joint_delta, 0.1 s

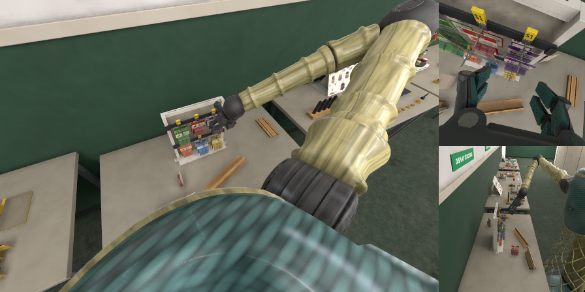R joints 167 72 -15 139 -134 -53 88, 522 -457 324, 45 -14 -88, -29 -96 1, 87. Torso joints 818. Base. Head -43 54. Camera 103 -52 937, 43 -40 -81, -68 -73 0

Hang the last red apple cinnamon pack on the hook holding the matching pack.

R437434572492578561422501 B500500500
